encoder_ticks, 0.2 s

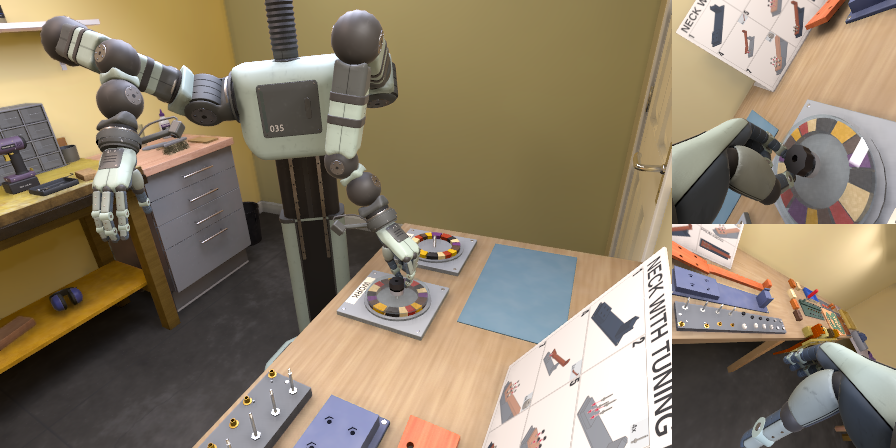R joints 140 45 49 115 57 5 -25, 518 -233 272, 0 0 -100, 100 0 0, 81, tips 13 -10 103, 18 89 104, 3 90 105, -11 90 102. L joints 118 -9 18 122 46 21 67, 429 212 50, 0 1 -100, -73 -68 0, 1, tips 5 -32 100, 13 -53 104, 6 -37 53, -8 -36 47. Torso joints 823. Base. Camera 1124 117 526, -90 -3 -43, 1 100 -9
3639,2564,2600,3357,2695,2105,1763,81,13,-10,103,18,89,104,3,90,105,-11,90,102,3392,1950,2250,3441,2571,2283,2814,1,5,-32,100,13,-53,104,6,-37,53,-8,-36,47,823,0,0,2048

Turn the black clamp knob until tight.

3645,2574,2599,3365,2697,2107,1762,81,13,-10,103,18,89,104,3,90,105,-11,90,102,3396,1944,2259,3446,2572,2284,2822,0,16,-60,85,20,-18,84,6,-38,53,-8,-36,47,823,0,0,2048
